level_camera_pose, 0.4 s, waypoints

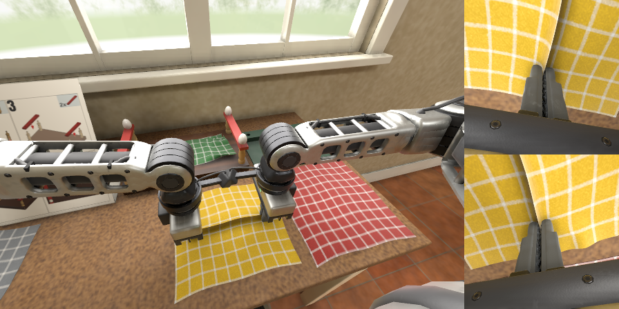R 79 393 224, 0 100 0, -19 0 98, 2. L -86 393 184, 0 100 0, 24 0 -97, 2. Base. Head -18 42. Camera 408, 0 67 74, 100 0 0
R520598306500600500481500598002 L479598296500600500524500403002 B500500500 E500500

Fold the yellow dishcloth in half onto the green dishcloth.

R520588306500600499478500598005 L479588296500600500525500403000
